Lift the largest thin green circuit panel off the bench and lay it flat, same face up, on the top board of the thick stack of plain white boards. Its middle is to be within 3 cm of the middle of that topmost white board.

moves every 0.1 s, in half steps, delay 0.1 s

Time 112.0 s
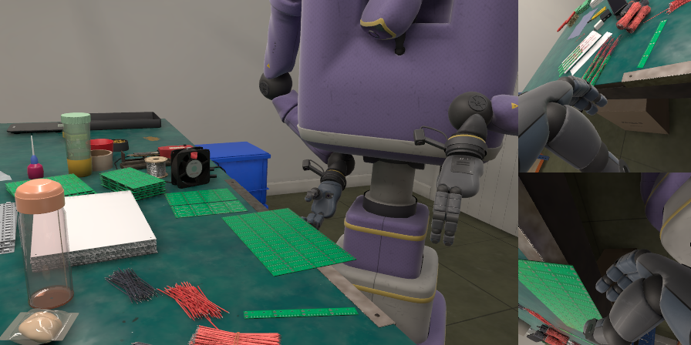C516 R533591497456484412497599484036t517515606i526566607m507566607e512526569 L579569427501600501540499592083t517511604i526408607m507408607e664520441

R505508491
hold
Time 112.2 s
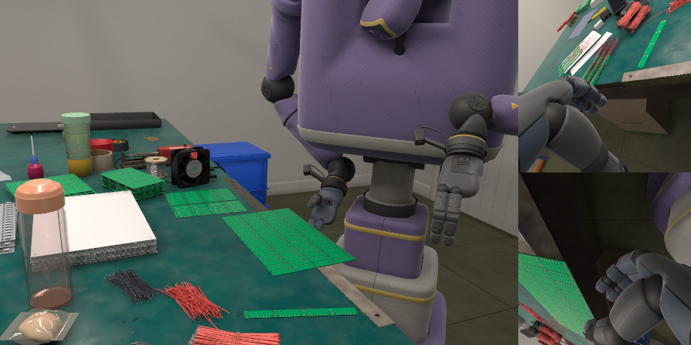C516 R534594494459483410493598484036t517515606i526566607m507566607e514527567 L579569427501600501540499592083t517511604i526408607m507408607e664520441

hold
hold
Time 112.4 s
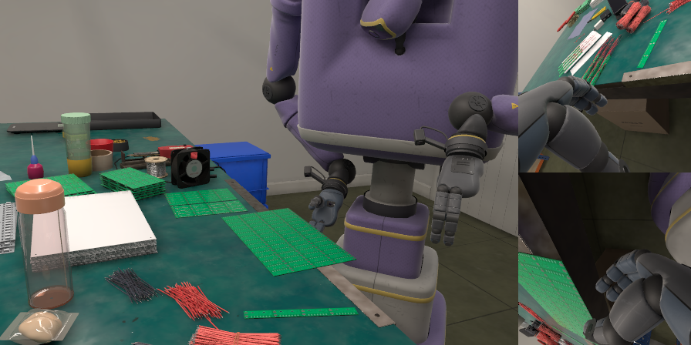C516 R534594494459482410493598484036t517515606i526566607m507566607e514528566 L579569427501600501540499592083t517511604i526408607m507408607e664520441

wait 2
R501496503
hold
R501498503
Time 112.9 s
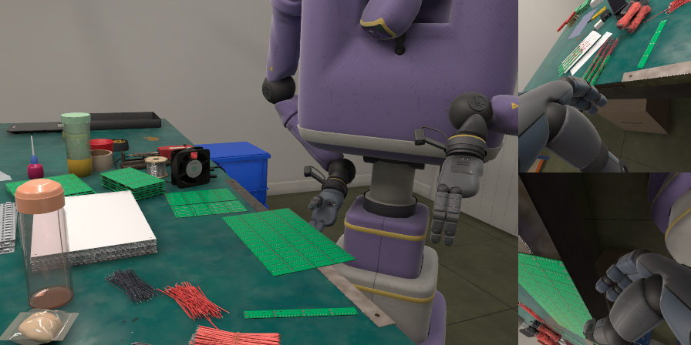C516 R534594494459483410493598484036t517515606i526566607m507566607e514528566 L579569427501600501540499592083t517511604i526408607m507408607e664520441

hold
hold
R499498495t500505500i500495500m500495500
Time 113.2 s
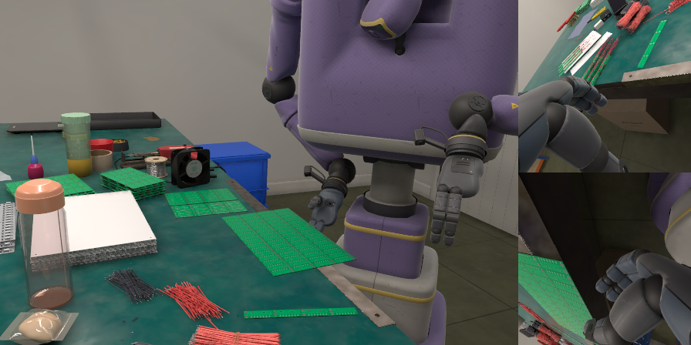C516 R534594494459483410493598484036t517515606i526566607m507566607e514528566 L579569427501600501540499592083t517511604i526408607m507408607e664520441

R495498485
R488498472i500495500m500495500
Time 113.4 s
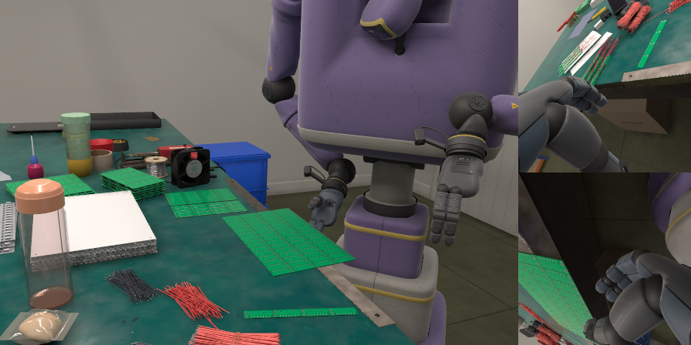C516 R533594493459483410493598484032t517516606i526564607m507564607e514528566 L579569427501600501540499592083t517511604i526408607m507408607e664520441

R485498461t500504500i500495500m500495500
R483498453t500504500i500495500m500495500
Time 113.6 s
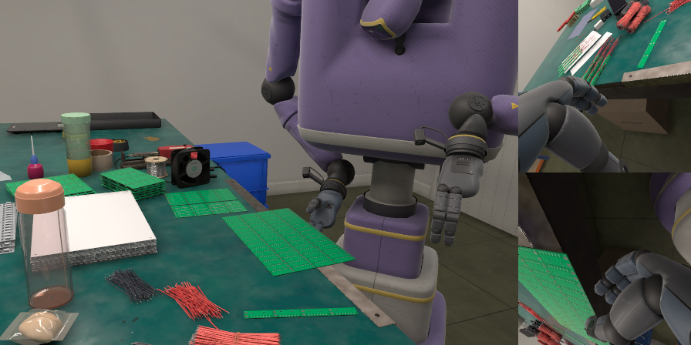C516 R532594490459482410493598484026t517519606i526561607m507561607e514528565 L579569427501600501540499592083t517511604i526408607m507408607e664520441

R482498451t500504500i500495500m500495500
R483498458t500504500i500495500m500495500
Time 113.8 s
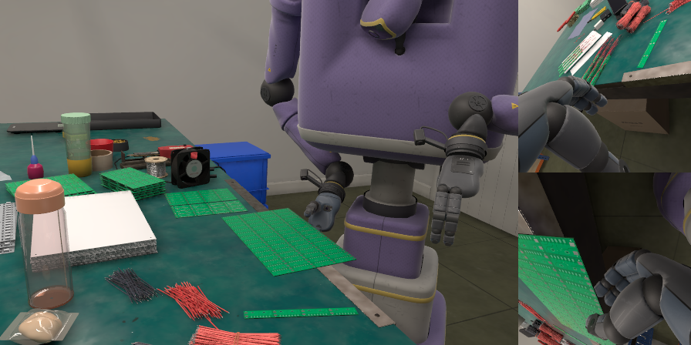C516 R530594484459482410493598484021t517521606i526558607m507558607e513529563 L579569427501600501540499592083t517511604i526408607m507408607e664520441

R487498467t500504500i500495500m500495500
R491498479t500504500i500495500m500495500
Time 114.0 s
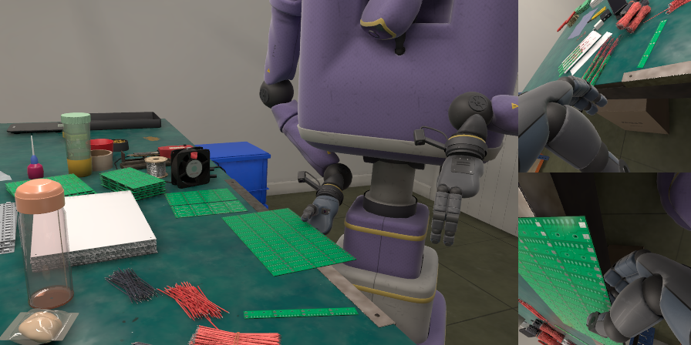C516 R528594480459482410493598484016t517523606i526555607m507555607e513530561 L579569427501600501540499592083t517511604i526408607m507408607e664520441

R496498491t500504500i500495500m500495500
R499498497t500505500i500495500m500495500
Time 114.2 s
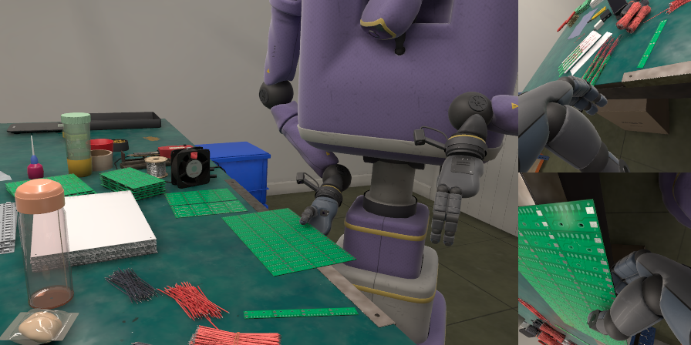C516 R527594478459483410493598484011t517526606i526552607m507552607e512530559 L579569427501600501540499592083t517511604i526408607m507408607e664520441

Rt500505500i500495500m500495500
Rt500505500i500495500m500495500
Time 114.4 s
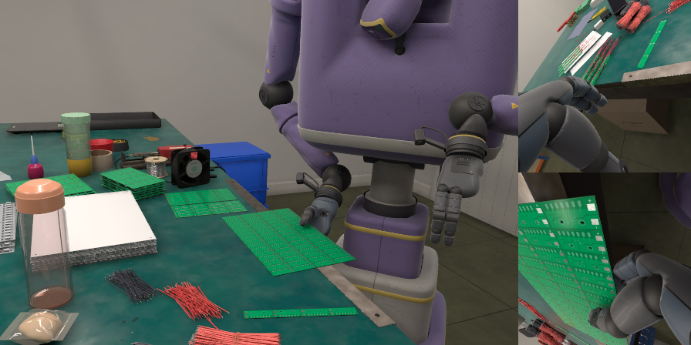C516 R527594477459483410493598484005t517528606i526549607m507549607e512531559 L579569427501600501540499592083t517511604i526408607m507408607e664520441

Rt500505500i500496500m500496500
Rt500505500i500501500
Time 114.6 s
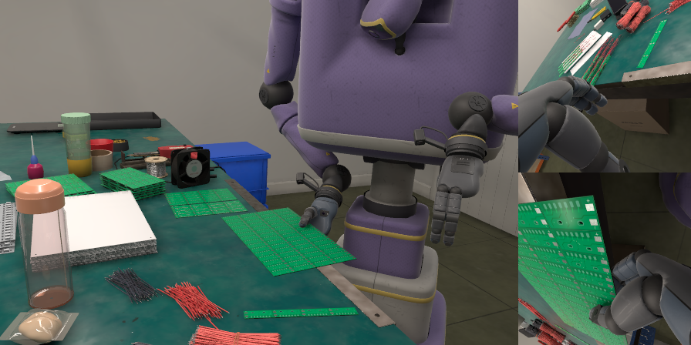C516 R527594477459483410493598484000t517531606i526546607m507546607e512531559 L579569427501600501540499592083t517511604i526408607m507408607e664520441

Rt500506498i500496498m500498499
Rt501516493i500489493m500494496
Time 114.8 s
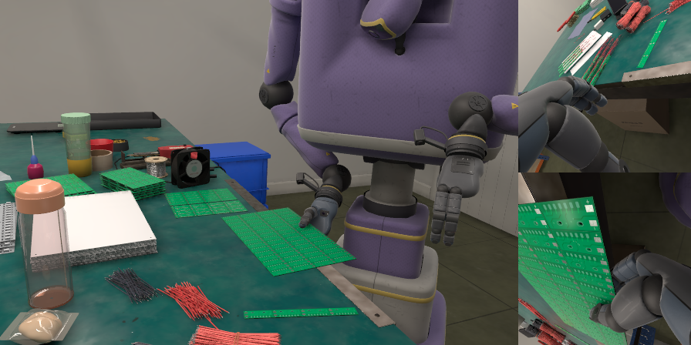C516 R527594477459483410493598484000t517532606i526546607m507546607e512531559 L579569427501600501540499592083t517511604i526408607m507408607e664520441

Rt503524488i500482489m500489494
R499494502t503525487i500481488m500489494
R497488501t503525487i500482489
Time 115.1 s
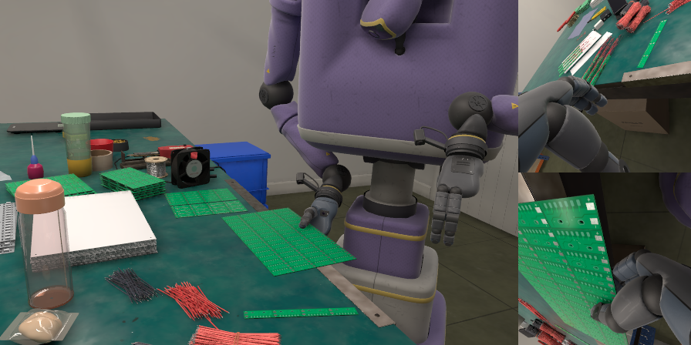C516 R527594477459483410493598484000t517533605i526545606m507545606e512531559 L579569427501600501540499592083t517511604i526408607m507408607e664520441

R494480499m500490495
R490472497
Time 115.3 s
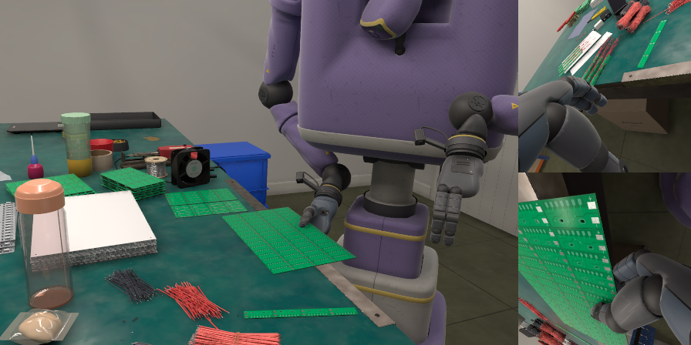C516 R527593477459483410493598484000t517534605i526545606m507545606e512530560 L579569427501600501540499592083t517511604i526408607m507408607e664520441

R482464494
R474460489
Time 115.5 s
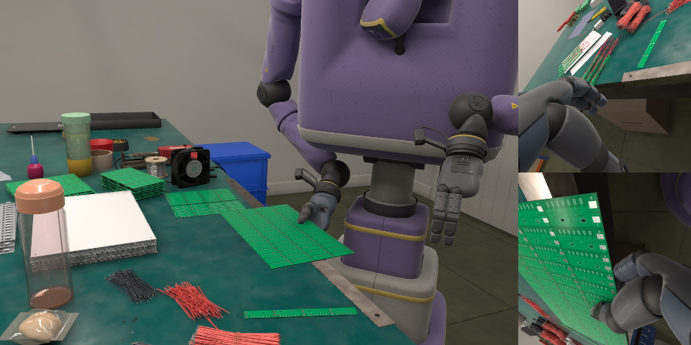C516 R526590477459483410493599484000t517534605i526545606m507545606e510530561 L579569427501600501540499592083t517511604i526408607m507408607e664520441

R467460485
R466462487
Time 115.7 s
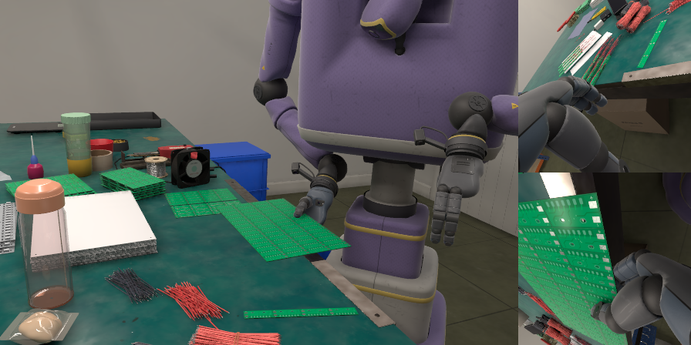C516 R523586476459483410493599484000t517534605i526545606m507545606e508528563 L579569427501600501540499592083t517511604i526408607m507408607e664520441

R474472489
R483480493
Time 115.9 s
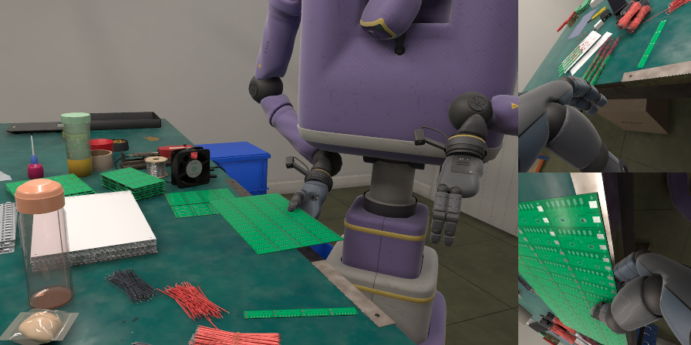C516 R519582474459483410493599484000t517534605i526545606m507545606e505527564 L579569427501600501540499592083t517511604i526408607m507408607e664520441

R492488498499500502500
hold
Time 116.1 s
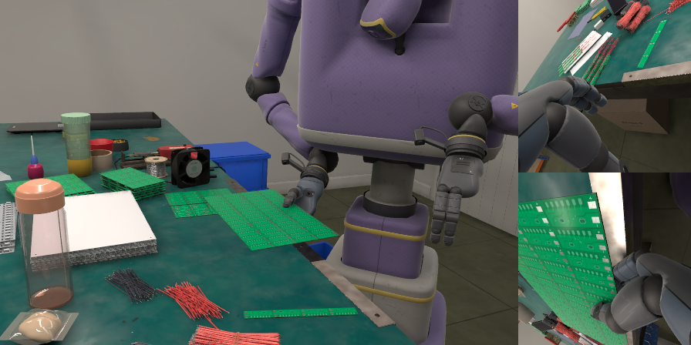C516 R517580473459483410493598484000t517534605i526545606m507545606e503527564 L579569427501600501540499592083t517511604i526408607m507408607e664520441

hold
hold
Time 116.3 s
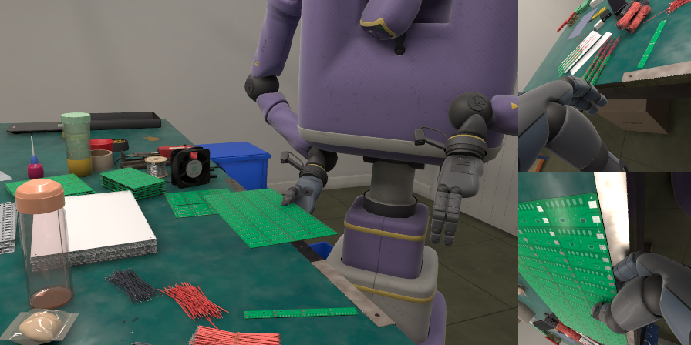C516 R517580473459483410493598484000t517534605i526545606m507545606e503526564 L579569427501600501540499592083t517511604i526408607m507408607e664520441

R492496502
R479492504
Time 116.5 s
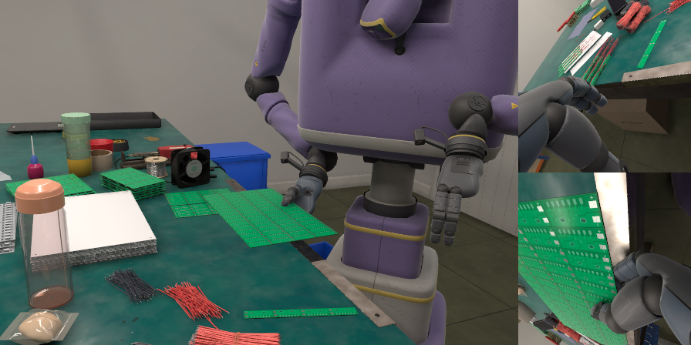C516 R517580473459483410493598484000t517534605i526545606m507545606e503526564 L579569427501600501540499592083t517511604i526408607m507408607e664520441

R461486508
R445482512
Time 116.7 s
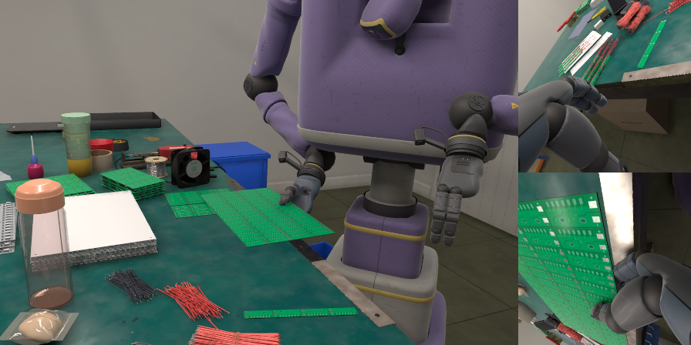C516 R515579473459483410493598484000t517534605i526545606m507545606e501526565 L579569427501600501540499592083t517511604i526408607m507408607e664520441

R432480514
R423480513
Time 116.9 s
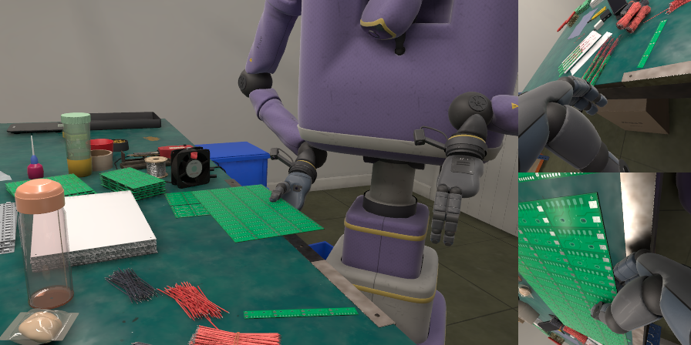C516 R509578474459483410493598484000t517534605i526545606m507545606e497523566 L579569427501600501540499592083t517511604i526408607m507408607e664520441

R416486514
R413490514
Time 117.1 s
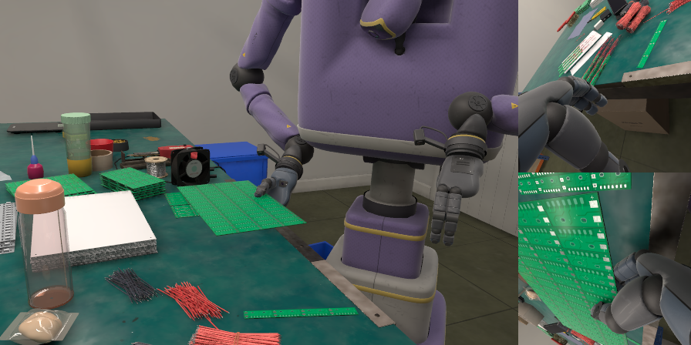C516 R501576476459483410493598484000t517534605i526545606m507545606e491520568 L579569427501600501540499592083t517511604i526408607m507408607e664520441

R410494515
R410498515500498500500
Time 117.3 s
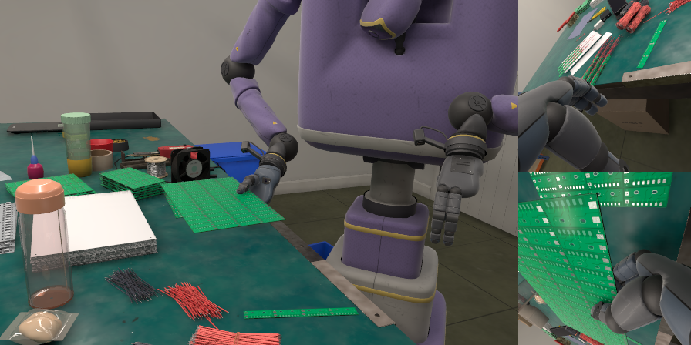C516 R491575477459483410493598484000t517534605i526545606m507545606e484516569 L579569427501600501540499592083t517511604i526408607m507408607e664520441

R409500517
R410500515
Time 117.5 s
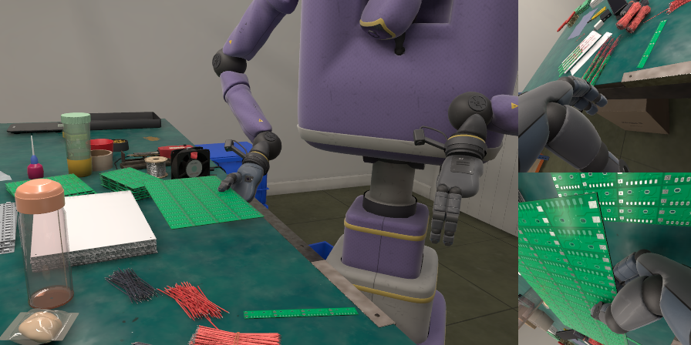C516 R481575479460483410493599484000t517534605i526545606m507545606e479511569 L579569427501600501540499592083t517511604i526408607m507408607e664520441

R410500515
R413500514e460466489
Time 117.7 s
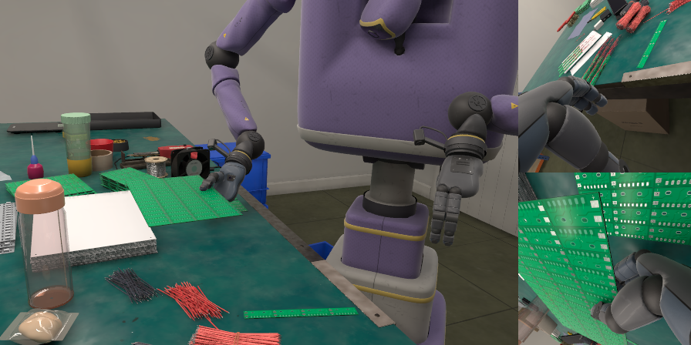C516 R471576480460483410493599485000t517534605i526545606m507545606e474507569 L579569427501600501540499592083t517511604i526408607m507408607e664520441

R422502515503498499500e465470489
R430504513505498499500e473474491
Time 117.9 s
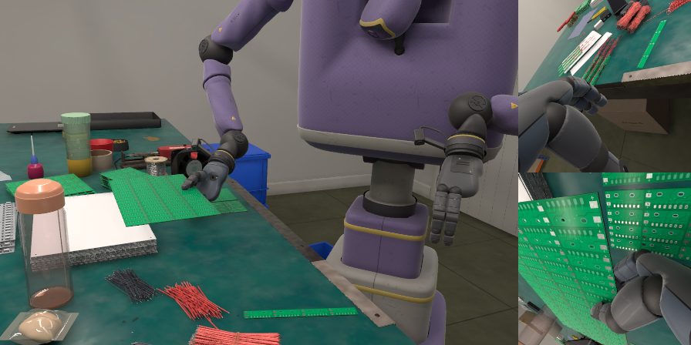C516 R461576482460483410493599485000t517534605i526545606m507545606e470504568 L579569427501600501540499592083t517511604i526408607m507408607e664520441

R443508511509500496500
R457510507513502494500
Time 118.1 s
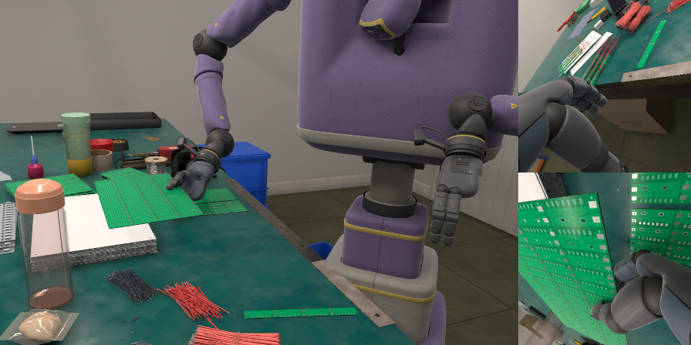C516 R453577483461485409494599487000t517534605i526545606m507545606e467501567 L579569427501600501540499592083t517511604i526408607m507408607e664520441

R469512505517500494500
R476512505521500491500
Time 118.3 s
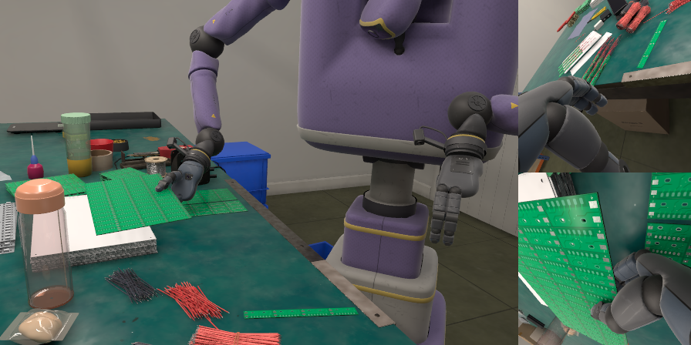C516 R448579484460491409497600491000t517534605i526545606m507545606e465499566 L579569427501600501540499592083t517511604i526408607m507408607e664520441

R484510504527500490500
R492508502529500489500
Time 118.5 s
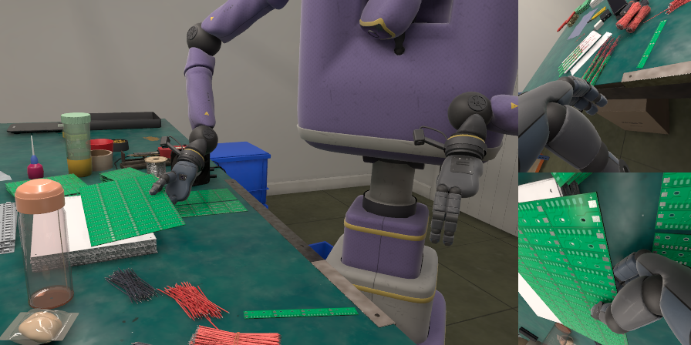C516 R445581485460499408500600499000t517534605i526545606m507545606e463497565 L579569427501600501540499592083t517511604i526408607m507408607e664520441

R497508501531500486500
R502508501534502485500
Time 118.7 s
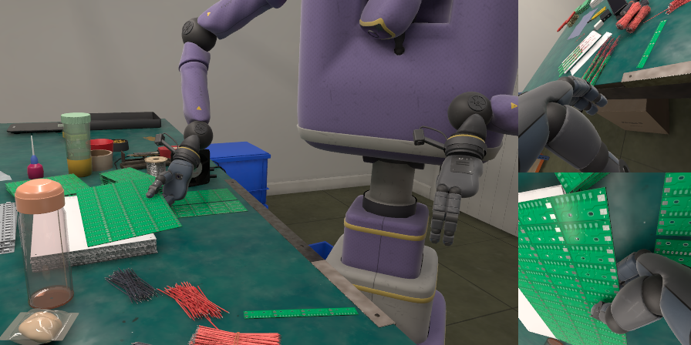C516 R444582485460511409504599510000t517534605i526545606m507545606e459494563 L579569427501600501540499592083t517511604i526408607m507408607e664520442

R502508501532502488500
R501508503528500488500
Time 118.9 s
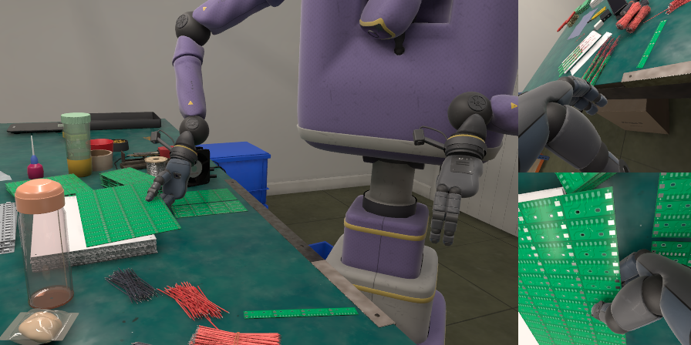C516 R444584484461524411510597522000t517535605i526545606m507545606e456490559 L579569427501600501540499592083t517511604i526408607m507408607e664520442

R502504504519500490500
R502500504513500494500t503523489i500481488m500489494
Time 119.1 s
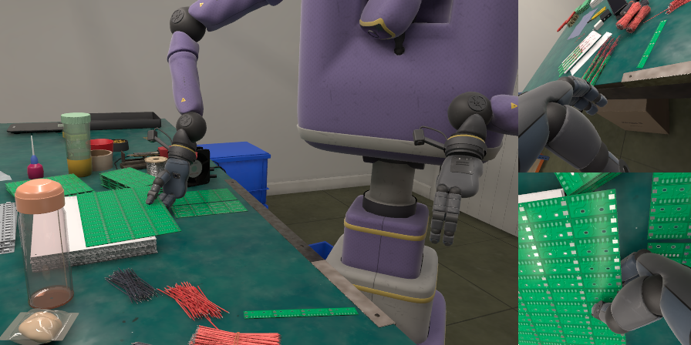C516 R444585485462534414514594532000t517535604i526545606m507545606e453488556 L579569427501600501540499592083t517511604i526408607m507408607e664520441

R503500502
R502498501503500499500
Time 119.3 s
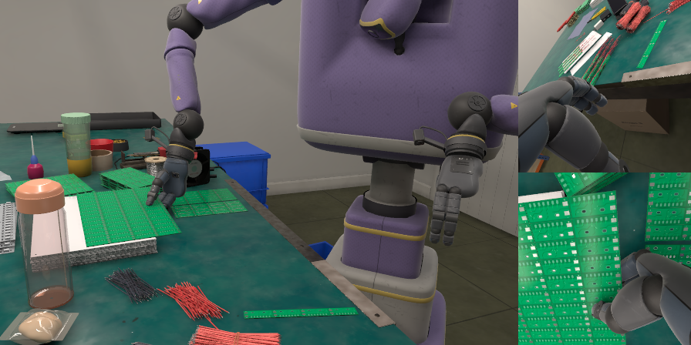C516 R444585485463539416516592536000t517535604i526545607m507546607e452487554 L579569427501600501540499592083t517511604i526408607m507408607e664520441

hold
hold
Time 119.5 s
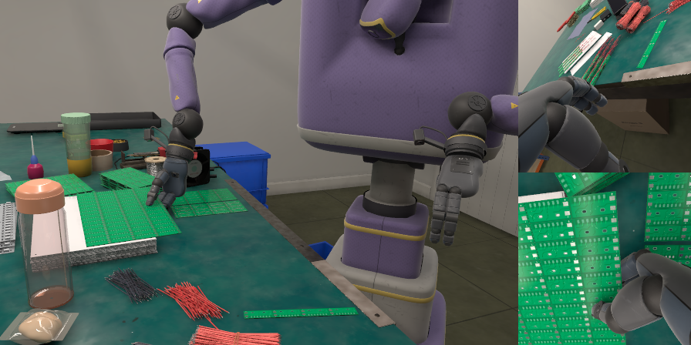C516 R444585485464540416516591537000t517535605i526545606m507545607e452487554 L579569427501600501540499592083t517511604i526408607m507408607e664520442

R502500501504500498500t502518493i500485492m500491496
R502498501509500496500t501506498i500495498m500497499
